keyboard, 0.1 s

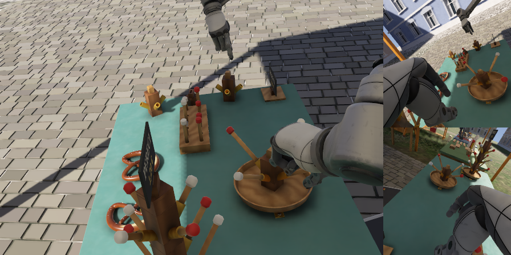R 69 548 1307, 26 96 -7, -9 -5 -99, 40, tips 12 12 134, 16 90 136, 7 47 80, -11 43 71. L 128 449 514, 0 96 29, 50 25 -83, 12, tips 15 -31 134, 16 -71 136, 7 -47 80, -11 -44 71. Base. Camera 772, -7 54 84, 99 13 0

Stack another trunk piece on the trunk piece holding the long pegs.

R> a5 f13 w15 e2 l2 x1
